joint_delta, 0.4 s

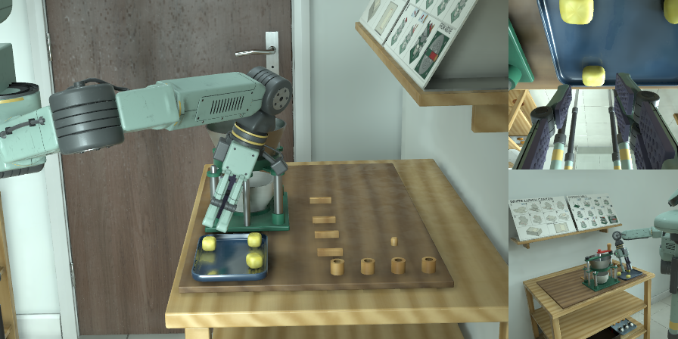R joints 59 108 -89 108 -55 100 51, 604 -23 85, -38 1 -92, -3 -100 0, 46. Torso joints 619. Base. Camera 687 -1422 589, -1 96 -29, 100 0 -3

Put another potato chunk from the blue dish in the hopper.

R507496498515490489503500 B500500500
